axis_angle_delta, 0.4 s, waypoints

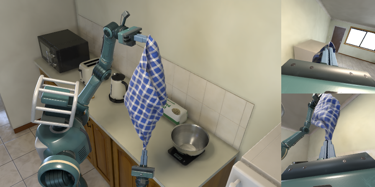R 447 -75 340, 11 66 74, 95 -29 11, 2. L 453 37 903, 75 -66 3, -67 -75 -1, 2. Camera 351 -957 1321, 6 82 -57, 100 -6 2

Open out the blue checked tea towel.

right position: 0.0 0.0 -0.1; rotation: 0.60 -0.29 -0.75 0.1; gripper: 4.0
left position: 0.0 0.1 0.0; rotation: -0.92 -0.12 0.38 0.1; gripper: 0.0
